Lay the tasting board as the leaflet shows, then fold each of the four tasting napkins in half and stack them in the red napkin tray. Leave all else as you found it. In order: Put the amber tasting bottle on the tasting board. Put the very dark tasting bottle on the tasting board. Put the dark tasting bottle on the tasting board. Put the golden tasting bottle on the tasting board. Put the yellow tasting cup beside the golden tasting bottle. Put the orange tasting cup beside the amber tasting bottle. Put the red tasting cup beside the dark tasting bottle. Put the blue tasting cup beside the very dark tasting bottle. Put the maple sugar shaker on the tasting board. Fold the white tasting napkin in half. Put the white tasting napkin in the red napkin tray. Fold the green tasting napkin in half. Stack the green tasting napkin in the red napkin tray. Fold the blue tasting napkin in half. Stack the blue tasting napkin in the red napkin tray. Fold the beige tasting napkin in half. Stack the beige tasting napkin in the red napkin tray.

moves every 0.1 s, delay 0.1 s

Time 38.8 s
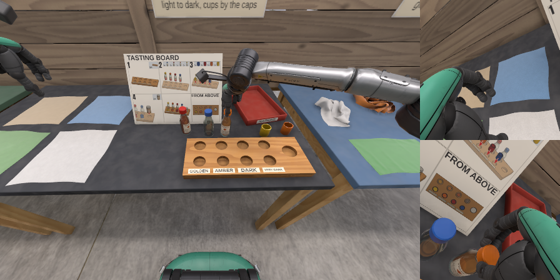C547 R515584367500600500500500600021t515528624i524561625m506566625r490541557l478541552e586530294 L384548346493598516541517411056t515489624i524418625m506418625r490459566l479461560e372517235 E500538

R500490499r499501499l500501499
R500481498
R498474494t502521493m500488495r500502499
R497474490
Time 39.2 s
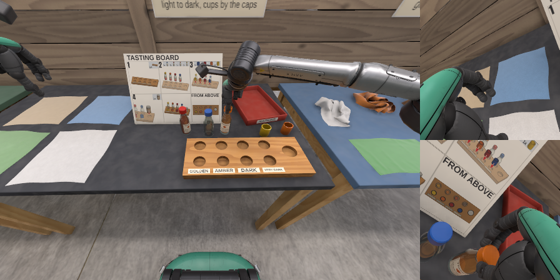C547 R515580367500600500500500600021t515528624i524561625m506566625r490542556l478542551e586529293 L384548346493598516541517411056t515489624i524418625m506418625r490459566l479461560e372517235 E500538

R495476484t503524491i498489496m500487494r500501500
R494481479t503527490i497487496m500485494
R492487474t503528489i497487495
R492494472
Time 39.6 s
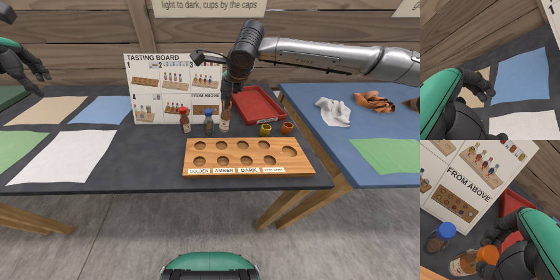C547 R513571359500600501500499600021t516528624i524561625m506566625r490543556l478542551e587525292 L384548346493598516541517411056t515489624i524418625m506418625r490459566l479461560e372517235 E500538

R493501473m499484493
R495507475
R497511478
R499511482
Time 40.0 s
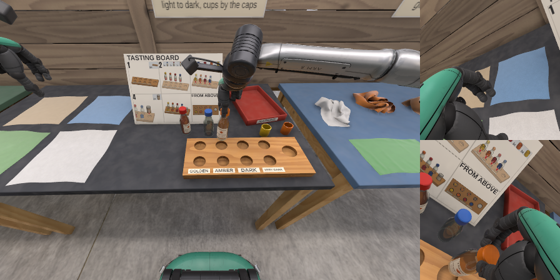C547 R510572348500600501500499600020t516529624i524561625m506566625r490543556l478542551e589524291 L384548346493598516541517411056t515489624i524418625m506418625r490459566l479461560e372517235 E500538

R499506490
hold
R500499499
hold
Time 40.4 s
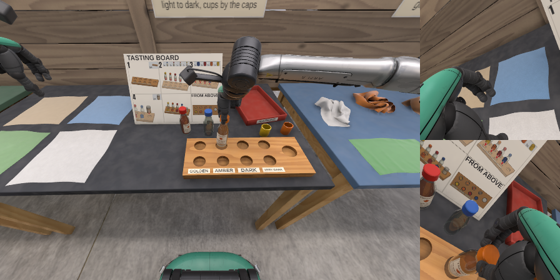C547 R510575345500600500500500600020t516529624i524561625m506566625r490543556l478542551e590525290 L384548346493598516541517411056t515489624i524418625m506418625r490459566l479461560e372517235 E500538

R500500499
R499503499
R499506499
R500508499
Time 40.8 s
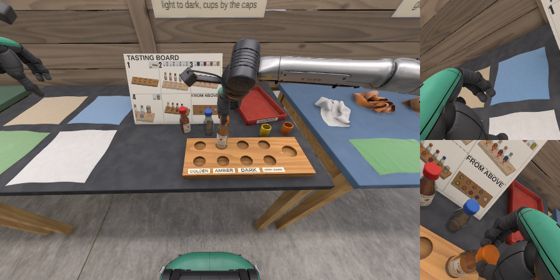C547 R509576344500600500500500600020t516529624i524561625m506566625r490543556l478542551e590525290 L384548346493598516541517411056t515489624i524418625m506418625r490459566l479461560e372517235 E500538

R500508499
R500507500
R500506500
R500505500
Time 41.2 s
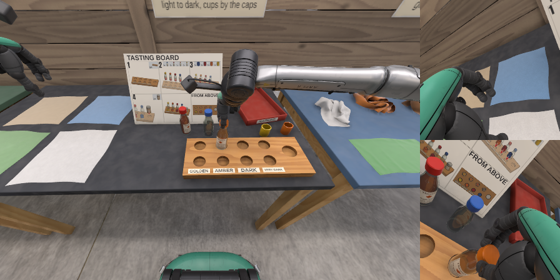C547 R509579344500600500500500600020t516529624i524561625m506566625r490543556l478542551e590527291 L384548346493598516541517411056t515489624i524418625m506418625r490459566l479461560e372517235 E500538

R500504499
hold
hold
hold
R501501500t501514496i499493498m500492497
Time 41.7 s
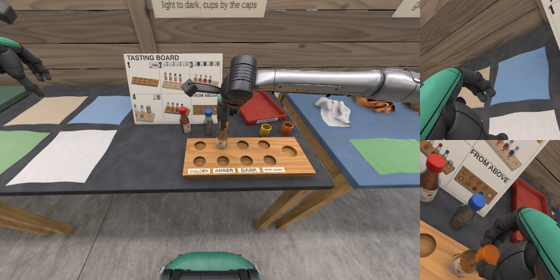C547 R509581344500600500500500600020t516529624i524561625m506566625r490543556l478542551e590528291 L384548346493598516541517411056t515489624i524418625m506418625r490459566l479461560e372517235 E500538

Rt499500500i500499500m500499500
Rt500499500i500501500m500501500
Rt500499500i500502500m500502500
Rt500499500i500502500m500502500
Rt500498500i500503500m500503500
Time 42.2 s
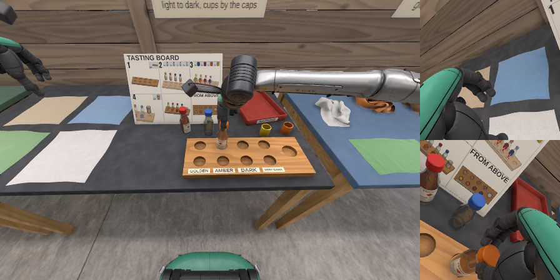C547 R509581344500600500500500600025t516526624i524564625m506568625r490543556l478542551e590528291 L384548346493598516541517411056t515489624i524418625m506418625r490459566l479461560e372517235 E500538

Rt500492500i500511500m500508500r500498504l500499503
Rt500488500i499517500m500512500r500499503
Rt499491500i500512500m500508500r500498507l501498506
Ri500505500l501499503
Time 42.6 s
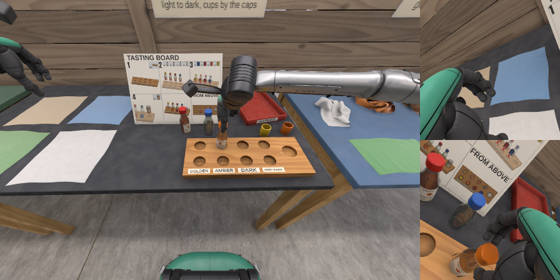C547 R510581344500600500500500600046t516517624i524577625m506578626r490542559l478541553e590528291 L384548346493598516541517411056t515489624i524418625m506418625r490459566l479461560e372517235 E500538

Rr500500504
Rr500500502l500500502
Rr500500502
hold
Rr500500502l500500502
hold
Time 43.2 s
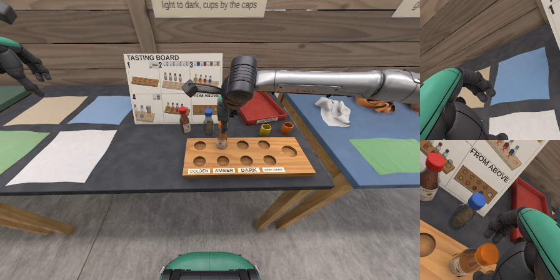C547 R510581344500600500500500600050t515514624i524579625m506579625r490541566l478540559e590528291 L384548346493598516541517411056t515489624i524418625m506418625r490459566l479461560e372517235 E500538

hold
R500493500
R499486500l501499500
R498480503
R496478507
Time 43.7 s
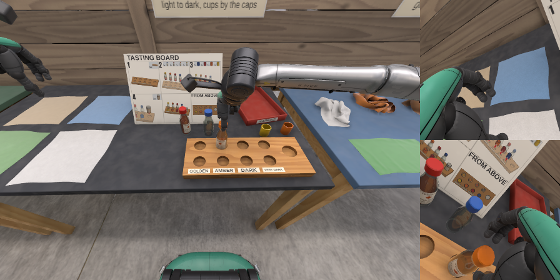C547 R509578344500600500500500600050t515514624i524579625m506579625r490541566l479539559e590527291 L384548346493598516541517411056t515489624i524418625m506418625r490459566l479461560e372517235 E500538

R491478515
R487482522
R484488527
R483494529
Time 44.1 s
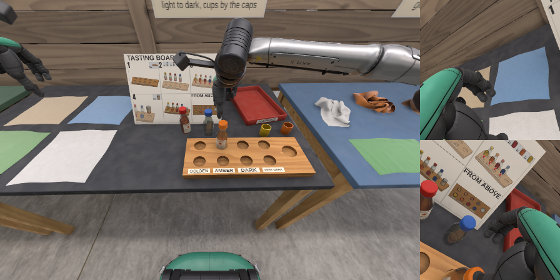C547 R505569352500600500500500600050t515514624i524579625m506579625r490541566l479539559e585523293 L384548346493598516542517411056t515489624i524418625m506418625r490459566l479461560e372517235 E500538

R483502529
R484509527
R488516520
R493519512
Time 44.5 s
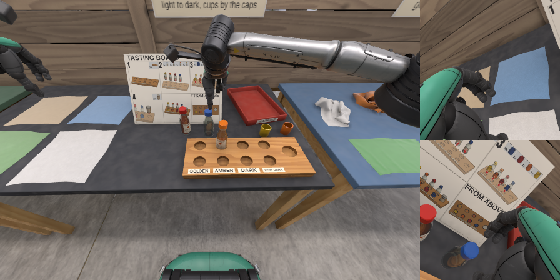C547 R498571364500600499500501600050t515514624i524579625m506579625r490541566l479539559e574524297 L384548346493598516542517411056t515489624i524418625m506418625r490459566l479461560e372517235 E500538

R497513506
hold
hold
R501500499
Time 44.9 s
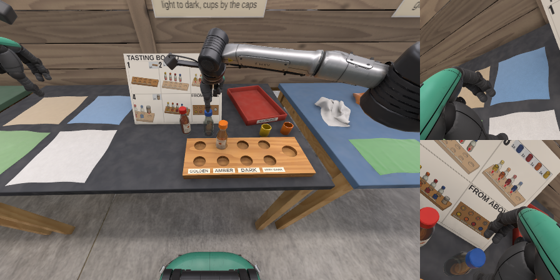C547 R497575366500600500500500600050t515514624i524579625m506579625r490541566l479539559e571527299 L384548346493598516541517411056t515489624i524418625m506418625r490459566l479461560e372517235 E500538

R501501499
R500506500
R500511500
R501514500500500501500
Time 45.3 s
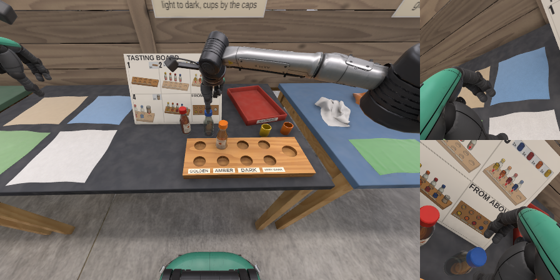C547 R497577366500600500500500600050t515514624i524579625m506579625r490541566l479539559e572527299 L384548346493598516541517411056t515489624i524418625m506418625r490459566l479461560e372517235 E500538

R501515500
R501515500
R501513500e500500500
R500507500e500500500
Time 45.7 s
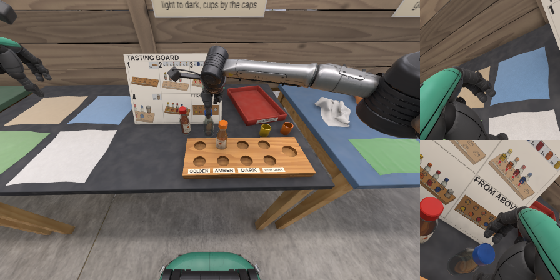C547 R497584366499600500500500600050t515514624i524579625m506579625r490541566l479539559e572530299 L384548346493598516541517411056t515489624i524418625m506418625r490459566l479461560e372517235 E500538

Re500500500
hold
hold
Rt500505500i500495500m501495500
hold
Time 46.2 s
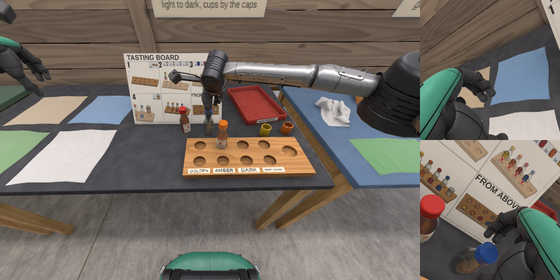C547 R497585366499600500500500600050t515514624i524579625m506579625r490541566l479539559e572530299 L384548346493598516541517411056t515489624i524418625m506418625r490459566l479461560e372517235 E500538

Rt500505500i500495500m500495500
Rt500504500i500495500m500495500
Rt500503500i500495500m500495500
Rt500503500i500495500m500495500
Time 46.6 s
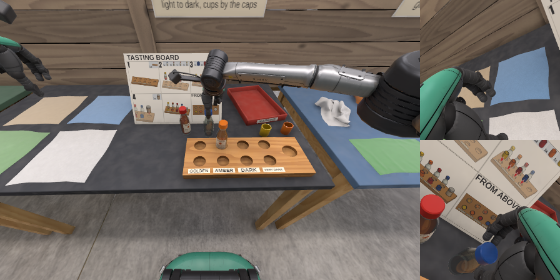C547 R497585366499600500500500600038t515520624i524573626m506573625r490541566l479539559e572530299 L384548346493598516541517411056t515489624i524418625m506418625r490459566l479461560e372517235 E500538

Rt500503500i500494500m500495500
Rt500504500i500494500m500495500
Rt500504500i500494500m500494500
Rt500504500i500494500m500494500
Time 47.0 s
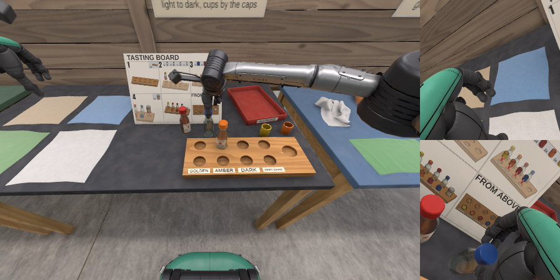C547 R497584366499600500500500600028t515523624i524566626m506567626r490541566l479539559e572530299 L384548346493598516541517411056t515489624i524418625m506418625r490459566l479461560e372517235 E500538

Rt500505499i499497499m500497499r500500499
Rt501517495i498493497m499493496r500500497l500501498
Rt503529490i498488495m499488494l501500497
Rt503530489i498486494m499486493r500500497l501500497
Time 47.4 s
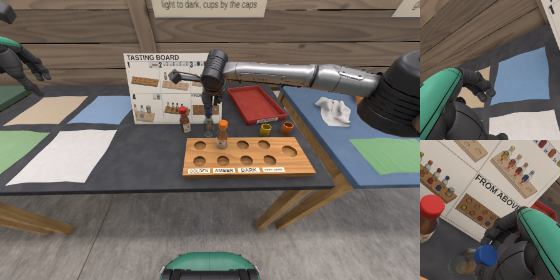C547 R497584366499600500500500600024t515525624i523563625m506564625r490541565l479539559e572530299 L384548346493598516541517411056t515489624i524418625m506418625r490459566l479461560e372517235 E500538

Rt503530490i498484495m500485494r500500497l501500498
Rr500500497l500500498
Rr500500497l500500498
Rt503529489i497484494r500500497l500500498
